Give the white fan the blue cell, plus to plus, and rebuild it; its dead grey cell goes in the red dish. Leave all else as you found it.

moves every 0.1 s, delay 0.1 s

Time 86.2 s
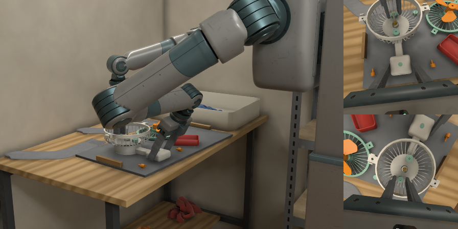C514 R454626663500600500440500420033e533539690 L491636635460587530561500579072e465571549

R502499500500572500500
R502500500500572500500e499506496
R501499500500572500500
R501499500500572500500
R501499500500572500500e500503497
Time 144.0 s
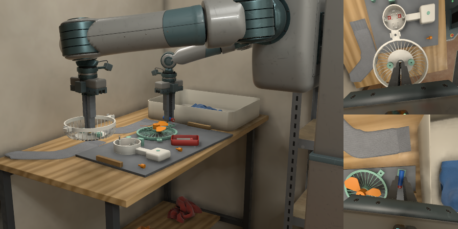C514 R500631743500600500574500567017e582538731 L433607622500600499579500439005e446524538

R487465467500470500500
R480477452500467499500
R475488443500466499500
R473496439500467500500e466501484
R473499437500467500500e465501482
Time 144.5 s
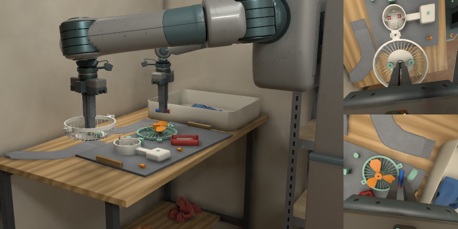C514 R493620727500600500539500592017e578532731 L433608621500600499579500439005e447524538

R473498437500467500500e465500480
R473498437500467500500e463502477
R473498437499467500500e461503474
R473499437499467500500e462504472
R473499438499467501500e460502470
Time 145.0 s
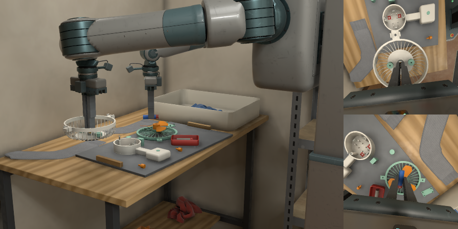C514 R480619698501600500485500599017e560532721 L433607621500600500579500439005e446524538

R473499438500467501500e460503467
R473499438500467501500e460504464
R474499438500467501500e461504462
R474499439500467501500
R475499441500469501500
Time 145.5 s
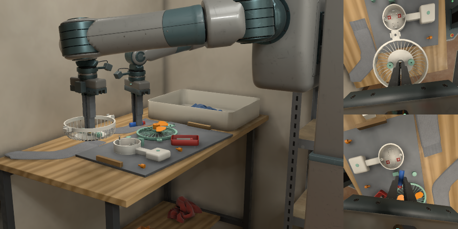C514 R467620672500600500440500580017e544533706 L433608621500600500579500439005e446524538

R479504451500474500500
R485510463500480500500
R492516478
R497518490500494501500
R500513498
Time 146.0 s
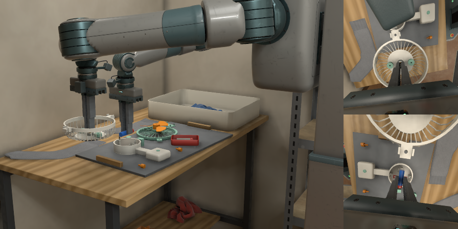C514 R461624657501600500421500562017e535535695 L433608621500600500579500439005e446524538

hold
hold
R502499500
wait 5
R502498501
hold
hold
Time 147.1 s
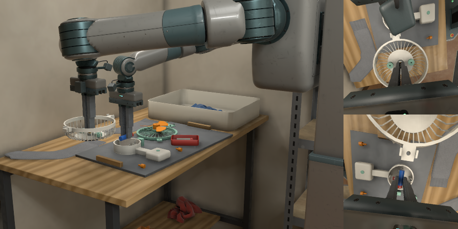C514 R461626657500600500420500560017e535538694 L433608621500600500579500439005e446524538

hold
R502506501
R503513501
R503517501
R502515501
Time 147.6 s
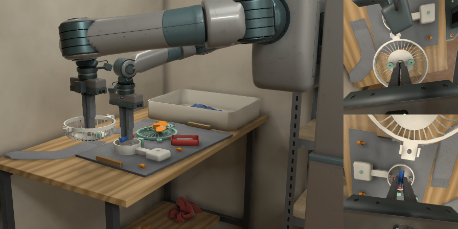C514 R461629658500600500420500560017e535539694 L433608621500600500579500439005e446524538

R502514500e497507493
R502513500
R502512500
R501511500
R501507500
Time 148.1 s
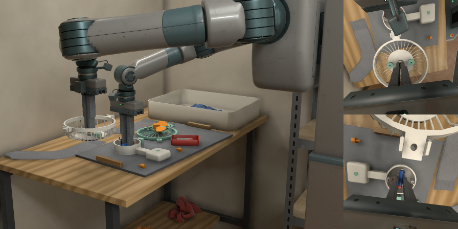C514 R461636658500600500420500561017e535542692 L433608621500600500579500439005e446524538

hold
hold
hold
R502499500500500500513
hold
hold
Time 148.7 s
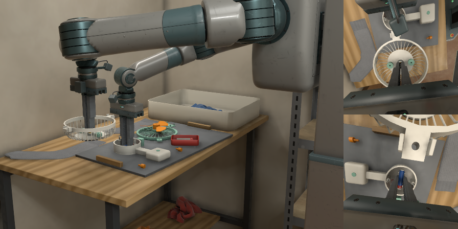C514 R461637658500600500420500561030e535543692 L433608621500600500579500439005e446524538

hold
R501495500
R501487500
R501475500
R502466501
R508465509500500500505
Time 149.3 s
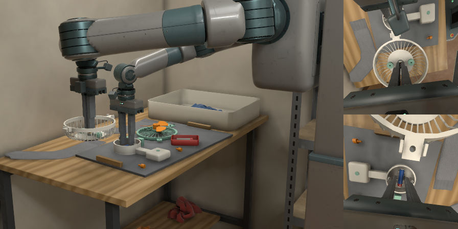C514 R461632658500600500420500560030e535541693 L433608621500600500579500439005e446524538

R519473524
R528483535500500500505e524489535
R531493540e528492536
R526502532
R517510520
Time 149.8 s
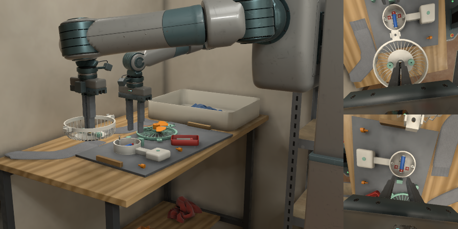C514 R470624669499600500420499561040e543535705 L433608621500600500579500439005e446524538

R509512509
hold
hold
hold
hold
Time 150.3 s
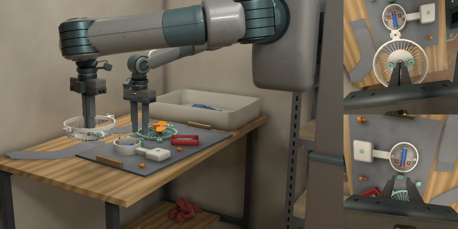C514 R473627672500600500420500560040e547536709 L433608621500600500579500439005e446524538

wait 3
R501505500500501500500
R502511500
R502516500
R502516500
R501515500
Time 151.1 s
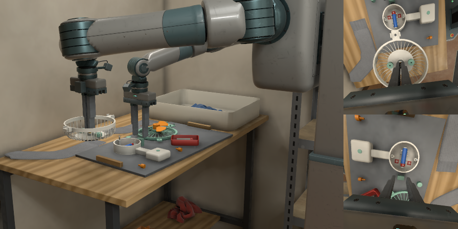C514 R473630672500600500421500561040e547538708 L433608621500600500579500439005e446524538

R502513500
R501508500
hold
R501500500
hold
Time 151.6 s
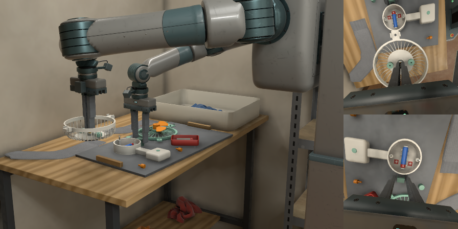C514 R473635672500600500421500561040e546541706 L433608621500600500579500439005e446524538

R502499500500500500461
hold
hold
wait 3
R501488500
R501477500
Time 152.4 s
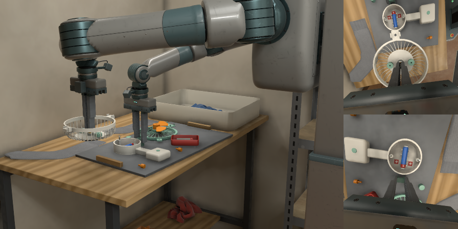C514 R473636672500600500421500561025e546542706 L433608621500600500579500439005e446524538

R500466499e498480505
R498463496
R489469483
R479479471
R473491462
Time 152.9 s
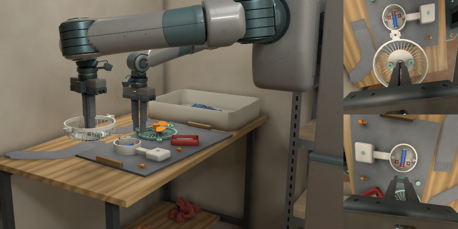C514 R470623670500600500421500561025e543534705 L433607621500600500579500439005e446524538

R472499462
R480508472
R490513485
R498511496
R501506499
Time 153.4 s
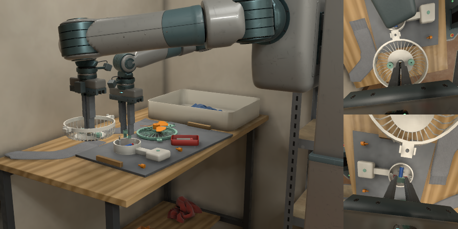C514 R461624658501600500421500561025e535536695 L433608621500600500579500439005e446524538

hold
hold
hold
hold
hold
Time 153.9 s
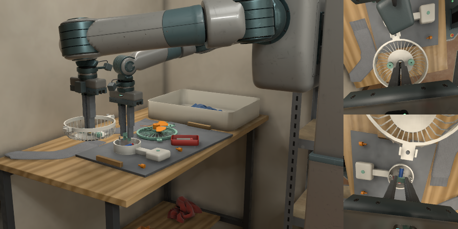C514 R461626657500600500421500561025e535538694 L433608621500600500579500439005e446524538

hold
R502504501e499501497
R502509500e499504496
R502513500500499500500e500507495
R502513500e499510494
R501511500e499508494
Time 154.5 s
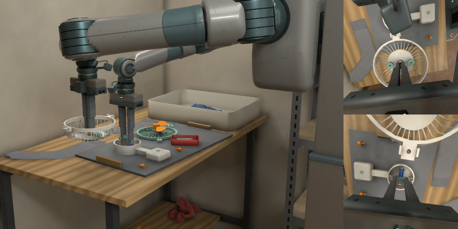C514 R461628657500600500421500561025e535538694 L433608621500600500579500439005e446524538

R502511500500500501500
R502510500
R502510500
R501506500
hold
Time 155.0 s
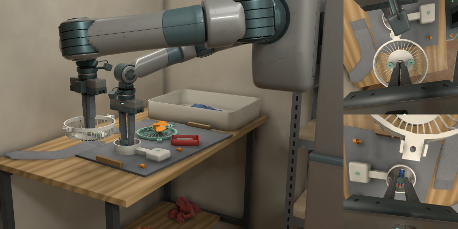C514 R461634658500600500420500561025e535542693 L433608621500600500579500439005e446524538

hold
hold
R502499500500500500512
hold
hold
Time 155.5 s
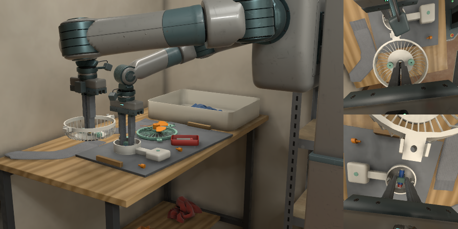C514 R461635657500600500420500561037e535542692 L433608621500600500579500439005e446524538

hold
R501497500
R501491500
R501484500
R501477501
R502473501
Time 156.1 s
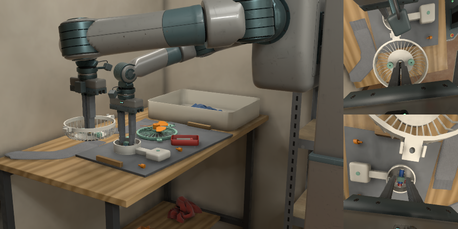C514 R461632657500600500420500561037e535541693 L433608621500600500579500439005e446524538

R502475500
R502480500
R502487500
hold
hold
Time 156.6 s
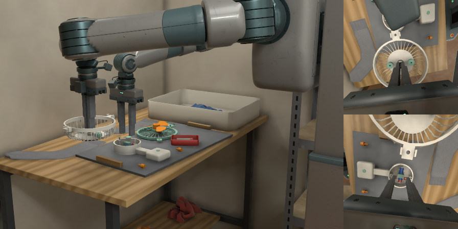C514 R461623658500600500420500561037e535536695 L433608621500600500579500439005e446524538

hold
R501499500
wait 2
R504489504500497500500
R507479510500492500500e504486510
R515473527500480500500e512481523
R523475543500467500500e522480534
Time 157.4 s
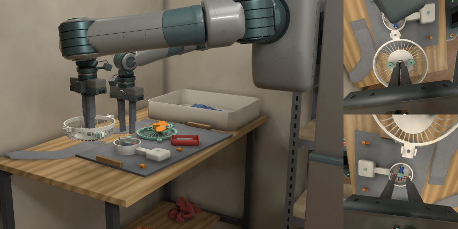C514 R462619659500600500417500556037e537532699 L433608621500600500579500439005e446524538

R529479555500457500500
R530481558499451500500
R528484553500446500500
R524486547500441500497
R520490539500437499500e522491520 L506499506
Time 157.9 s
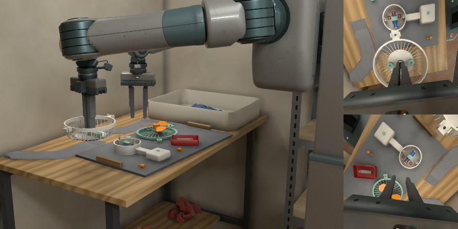C514 R472612679499600500400499501037e549526713 L433608621500600500579500439005e446524538

R518492534500436499500e518491516 L512499514
R516493531500435500500e516491514 L520499525
R515493531500435500500 L526499534
R514494529500439500500 L531498540
R513495525500445500500 L534498544e506502544
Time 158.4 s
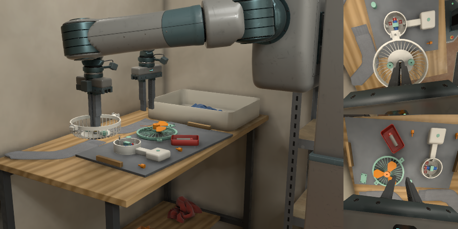C514 R479608695500600500440500420034e559522722 L438608628500600499579500439005e447525545

R511496520500455500500 L535498545
R508496514500467500500 L535498545
R505497509500479500500 L535499544
R503498504 L533501542
L528507536
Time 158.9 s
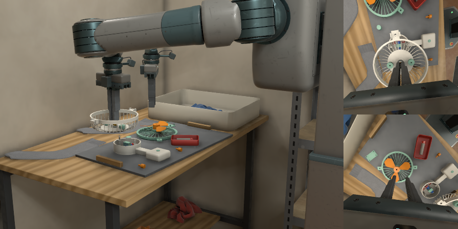C514 R483607703500600500499500400034e564521725 L454608649500600499579500439005e451527567

L520515525
L512521514e509513518
L505523505e506513509
L502518501e504510505
L501510499
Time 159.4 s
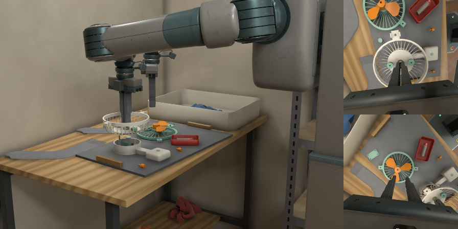C514 R484607704500600500501500400034e564521726 L461615658500600499579500439005e455531575

L501503499
hold
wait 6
R500499498 L500499498
L500499497
hold
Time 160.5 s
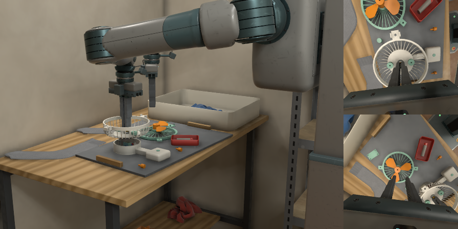C514 R484607703500600500501500400034e564521725 L461617658500600499579500439005e455532575

hold
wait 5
L501499500
L502501500
L503503500
L502504500
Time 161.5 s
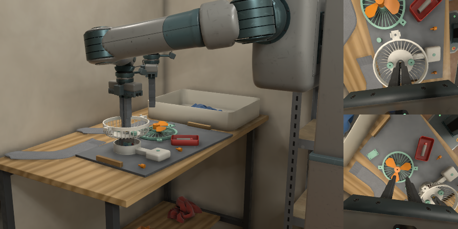C514 R483607703500600500501500400034e564521725 L461618658500600499579500439005e455532574

L501505499
L501505499
L501505499
L501504499
L500504499
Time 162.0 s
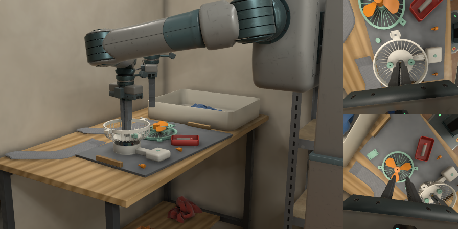C514 R483607703500600500501500400034e564521725 L461620658500600499579500439005e455534575

L501505499
L501505499
L501505499
L500505499
L501505499
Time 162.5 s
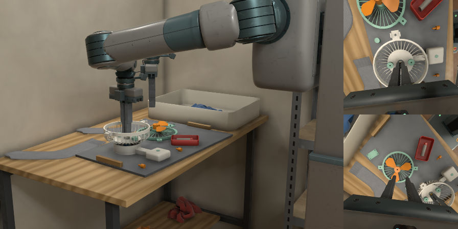C514 R483607703500600500501500400034e564521725 L461623658500600499579500439005e456535575

L501504499
hold
hold
R501499499
hold
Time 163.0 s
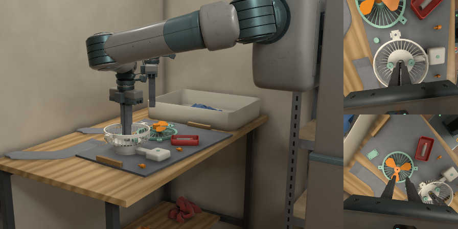C514 R483607703500600500501500400034e564521725 L461624658500600500579500439005e456536575

hold
L501500499500500500519
hold
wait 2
L501494499
L501486499
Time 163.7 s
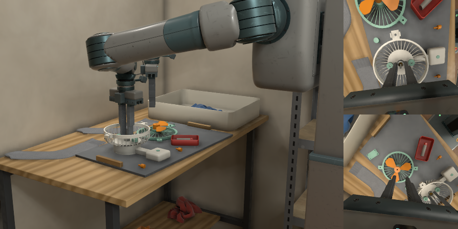C514 R484607703500600500501500400034e564521725 L461624658500600500579500439024e456536575

L500474499
L501462499500499500500
L507458490502492499511e491477489
L517461476504479498500
L527471460506466497512
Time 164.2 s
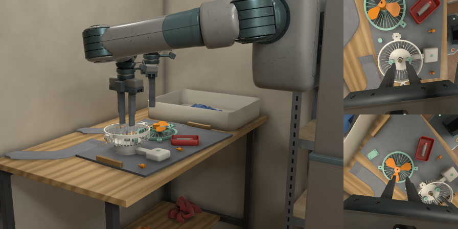C514 R484607703500600499501499400034e564521725 L462612657500600501582500443035e454531573

L533482449508457497500
L536491448510452497512
L537499452512451498500
L536506463514451500512
L535514475516452502500
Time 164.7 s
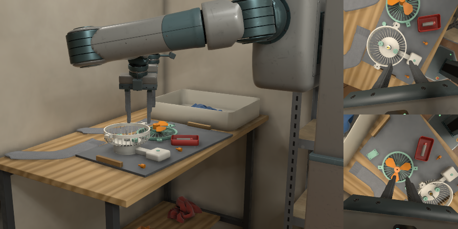C514 R483607703500600500501500400034e564521725 L475607637498599515600502504070e448530549

L532522489517453505512
L530529500518453508500
L527535507518456510507e525564525
L524542508516462511500e531567530
L518544506512472510500e530558524
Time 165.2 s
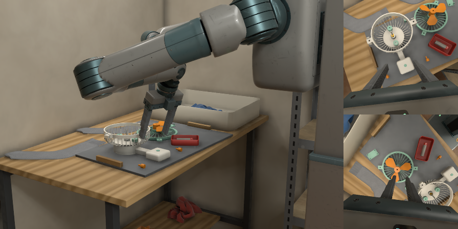C514 R483607703500600500501500400034e564521725 L488618634472591530575502566090e453551546

L510542503507484506500e524542512
R498498494501499501500 L504535501503493503500e515525502
R491499486 L501529499e509515497
R482500474500498500500 L501520499
R473500463500498500500e466503475 L501511499
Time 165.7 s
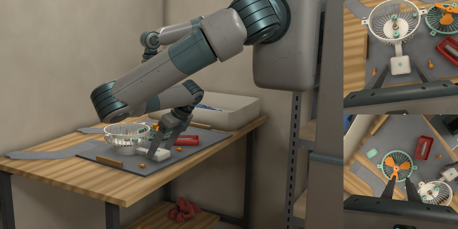C514 R482607701500600500502500400034e563521725 L491634635460586530560501580090e463568551

R467500454500497500500e459502468
R464500449500497500500e457504463
R463501447500497500500e456506459 L500499499500500500460
R463501447500497500500e458507456 L500498499500500500460
R464501449500497501500e460507455 L501499499500500500460
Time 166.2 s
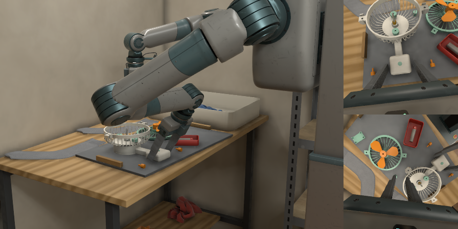C514 R465608679501600500506500400034e543523708 L491636635460587530560501580071e464570551

R466502452e464507455 L501499500500500500490
R473507460500498501500e471509460 L501499500500500500490
R481515472e479512468 L501499500500500500490
R490521485
R496523494
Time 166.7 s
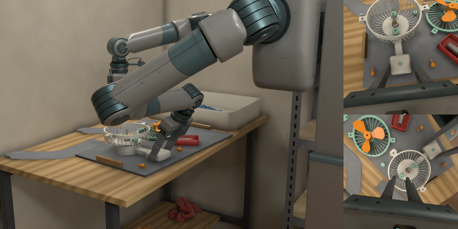C514 R454611664501600500509500400034e533525695 L491636635460587530561501580072e464569551

R500518498
hold
hold
hold
hold
hold
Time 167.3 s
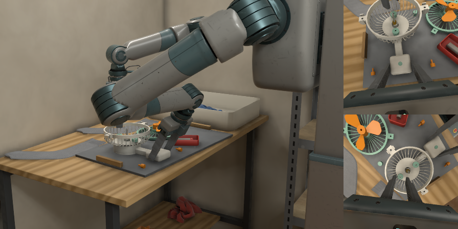C514 R454617663500600500509500400034e532529692 L491636635460587530561501580072e464569551

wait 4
R502499501 L501499501
hold
hold
hold
R501505501
R500512501
R500518500
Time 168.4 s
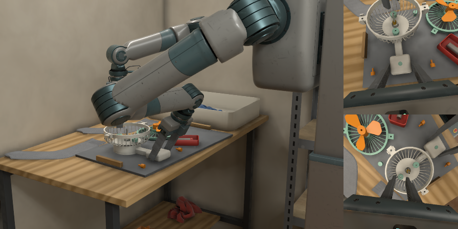C514 R454617664500600500509500400034e532530692 L491636635460587530560501580072e464570551

R500520499
R500518499
R500516500
R500510500
R500504500500504500480
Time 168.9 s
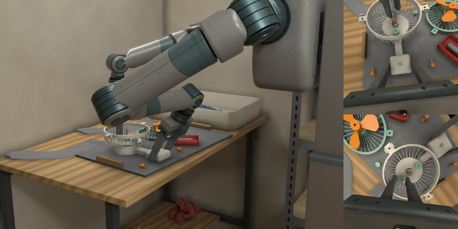C514 R453626664500600500509500400034e531536689 L491636635460587530560501580072e464570551

R501500500500523500500
R502499500500546500500e499500498
R502499500500563500500
R502499500500569500500
R502499500500571500500
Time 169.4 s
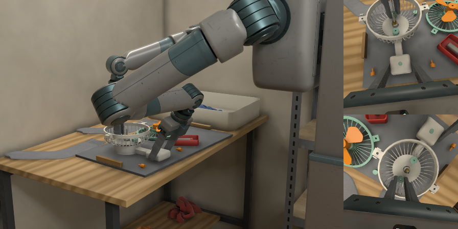C514 R453627664500600500458500409024e531536689 L491636635460587530560501580072e464570551

R502499500500572500500e498503497
R502499500500572500500
R502499500500572500500
R502499500500572500500e497503496
R502499500500572500500
